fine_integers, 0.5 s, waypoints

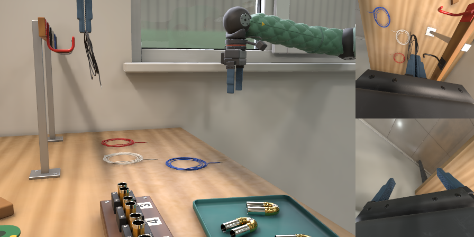R 696 -345 152, 0 0 -100, 0 100 0, 110. L 932 112 311, 0 0 -100, 78 62 0, 2. Camera 448 778 244, 36 -92 -17, -93 -37 1
69644,-34516,15248,16,-31393,-7,11000,93151,11208,31065,-13688,-28249,16,212

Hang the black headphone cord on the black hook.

69657,-34503,15242,14,-31402,8,11000,97419,13776,29352,-13738,-28235,-22,0
